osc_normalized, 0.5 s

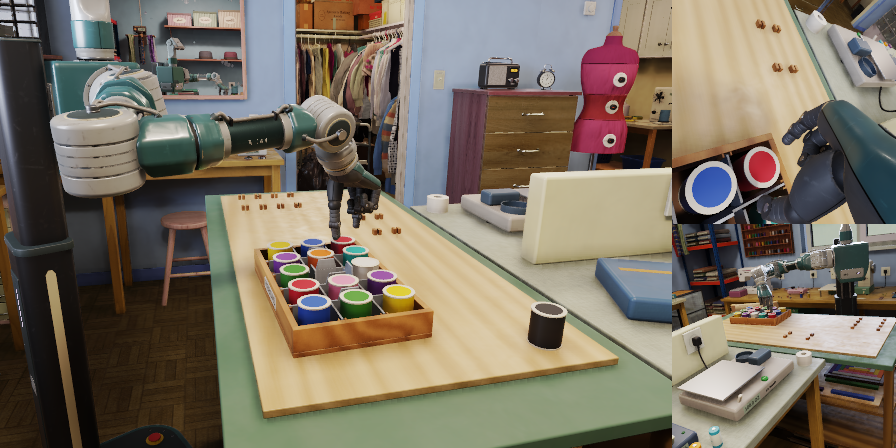R 316 -470 96, 0 0 -100, 94 34 0, 40, tips 16 9 124, 15 84 125, 7 44 71, -10 40 63, -21 40 56. Base. Camera -282 -1132 369, 63 72 -29, 76 -65 1

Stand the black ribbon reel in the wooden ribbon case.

[0.072, -0.712, 0.125, 0.000, 0.002, -0.510, 0.16, -0.006, 0.000, 0.000, 0.000, 0.000, 0.000, 0.000, 0.000, 0.000, 0.000, 0.000, 0.012, -0.003, -0.005, 0.006, 0.000, 0.000, 0.000]
